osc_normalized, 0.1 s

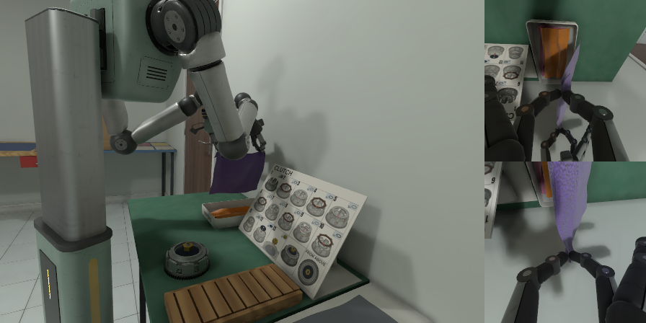R 608 -131 297, 35 -27 -90, 47 88 -8, 0, tips 0 -5 142, 23 102 129, 0 13 146, -23 102 129. L 432 -31 297, 33 -12 -94, 46 88 5, 0, tips 0 4 142, 23 -102 129, 0 -13 146, -23 -102 130. Base. Camera -354 -711 458, 80 57 -19, 59 -81 7

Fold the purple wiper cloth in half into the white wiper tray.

[-0.003, -0.004, 0.001, 0.000, 0.000, 0.000, 1.00, 0.000, 0.000, 0.000, 0.000, 0.000, 0.000, 0.000, 0.000, 0.000, 0.000, 0.000, 0.000, -0.003, -0.004, 0.001, -0.002, 0.005, 0.001, 1.00, 0.000, 0.000, 0.000, 0.000, 0.000, 0.000, 0.000, 0.000, 0.000, 0.000, 0.000, 0.000, 0.000, -0.002, -0.001]
